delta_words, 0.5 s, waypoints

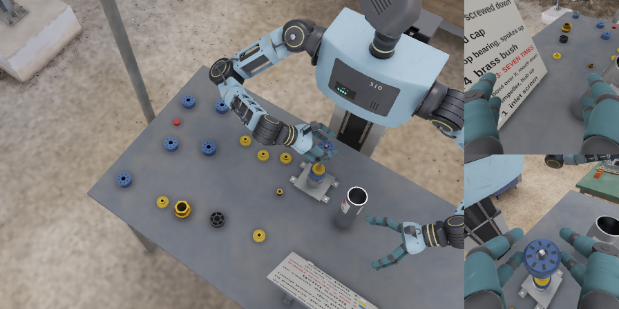R 256 1199 635, 87 50 2, 2 0 -100, 45, tips 19 -30 131, 19 31 131, -19 32 131, -19 -31 131. L 368 1255 350, -87 50 2, 2 0 100, 112, tips 19 66 131, 19 -66 131, -19 -66 131, -19 66 131. Base. Camera 1477, -3 89 45, 100 3 0

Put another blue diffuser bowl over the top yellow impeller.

R left 1 down 93 tipleft 1 close 1t500499500i500500500m500487498r500513497 L right 0 B500500500
